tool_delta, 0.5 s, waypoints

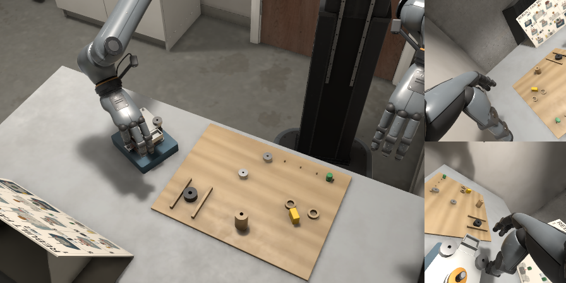R -214 910 764, 9 98 -15, 52 -17 -84, 70, tips 9 6 123, 28 93 125, 6 92 125, -13 40 67. L 332 722 624, 0 100 0, 56 0 83, 96, tips 17 13 122, 29 -106 123, 6 -107 125, -18 -107 121. Base. Camera 1038, -3 77 64, 100 3 0

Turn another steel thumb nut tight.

R523509501500501500509t510492501i500500500m500500500r500500500 L500502500500500500500 B500500498
